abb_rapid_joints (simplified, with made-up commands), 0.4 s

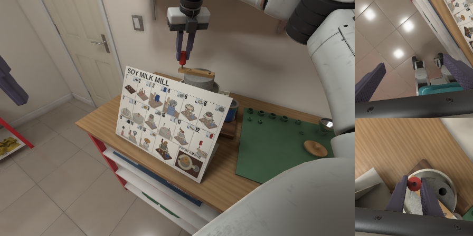R joints 119 38 -108 58 99 -85 34, 645 -359 283, 33 -8 -94, -26 -96 -1, 27. L joints 145 27 -116 85 -43 99 -129, 416 146 373, 0 0 -100, 0 -100 0, 128. Torso joints 397. Base. Head -30 43. Camera 142 -42 492, 63 -37 -68, -50 -87 0
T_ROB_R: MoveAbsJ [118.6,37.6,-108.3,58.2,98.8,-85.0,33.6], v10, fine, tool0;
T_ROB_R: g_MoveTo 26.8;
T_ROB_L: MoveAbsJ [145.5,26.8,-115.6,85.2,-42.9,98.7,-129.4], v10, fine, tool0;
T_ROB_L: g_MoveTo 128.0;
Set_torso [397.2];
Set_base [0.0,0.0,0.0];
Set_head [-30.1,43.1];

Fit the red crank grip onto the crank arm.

T_ROB_R: MoveAbsJ [117.8,38.4,-108.3,59.7,98.2,-84.0,34.4], v30, fine, tool0;
T_ROB_R: g_MoveTo 0.0;
Set_base [0.0,-0.1,0.0];
